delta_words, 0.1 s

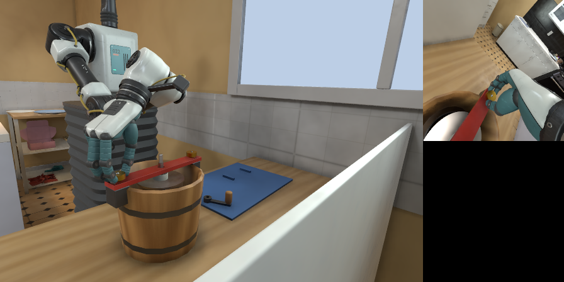R -172 168 417, 0 100 0, -44 0 -90, 19, tips 15 29 124, 24 64 125, 7 63 125, -10 43 56, -22 42 51. Base. Camera 366, 1 23 97, 100 -4 0

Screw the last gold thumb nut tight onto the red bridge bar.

R near 1 cw 11 close 15t504531488i498486496m499484493r500500500l501500500 B500500500
